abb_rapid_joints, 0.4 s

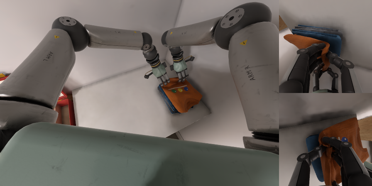R joints 105 -1 -147 63 -75 36 -61, 593 -230 109, -20 -42 -89, -88 -32 35, 5, tips 0 -6 141, 23 1 143, 0 17 148, -23 8 145. L joints 94 11 -111 80 -43 25 11, 542 -110 114, -15 -51 -85, 89 31 -34, 4, tips 0 8 143, 23 -8 146, 0 -14 148, -23 -9 146. Torso joints 739. Base. Camera 123 8 649, 50 6 -86, 12 -99 0
T_ROB_R: MoveAbsJ [105.2,-1.4,-147.2,62.9,-75.2,36.5,-60.7], vmax, fine, tool0;
T_ROB_R: g_MoveTo 5.2;
T_ROB_R: Set_thumb [0.0,-5.7,141.5];
T_ROB_R: Set_index [23.0,0.8,142.7];
T_ROB_R: Set_middle [0.0,17.3,148.1];
T_ROB_R: Set_ring [-23.0,8.1,145.5];
T_ROB_L: MoveAbsJ [94.2,10.9,-110.6,79.7,-43.3,25.0,11.4], vmax, fine, tool0;
T_ROB_L: g_MoveTo 4.3;
T_ROB_L: Set_thumb [0.0,8.3,143.5];
T_ROB_L: Set_index [23.0,-8.4,145.8];
T_ROB_L: Set_middle [0.0,-13.7,147.9];
T_ROB_L: Set_ring [-23.0,-8.7,145.7];
Set_torso [739.0];
Set_base [0.0,0.0,0.0];

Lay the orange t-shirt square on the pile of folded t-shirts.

T_ROB_R: MoveAbsJ [101.6,-2.8,-147.0,55.9,-78.0,38.0,-62.2], vmax, fine, tool0;
T_ROB_R: g_MoveTo 0.0;
T_ROB_R: Set_thumb [0.0,8.0,133.8];
T_ROB_R: Set_index [23.0,-1.2,141.8];
T_ROB_R: Set_middle [0.0,-0.7,141.1];
T_ROB_R: Set_ring [-23.0,-1.2,141.3];
T_ROB_L: MoveAbsJ [93.7,9.0,-112.9,74.2,-42.8,30.0,6.0], vmax, fine, tool0;
T_ROB_L: g_MoveTo 0.0;
T_ROB_L: Set_thumb [0.0,0.5,139.9];
T_ROB_L: Set_index [23.0,-5.8,144.7];
T_ROB_L: Set_middle [0.0,-3.8,144.3];
T_ROB_L: Set_ring [-23.0,-5.9,144.1];
Set_base [0.1,0.1,0.0];
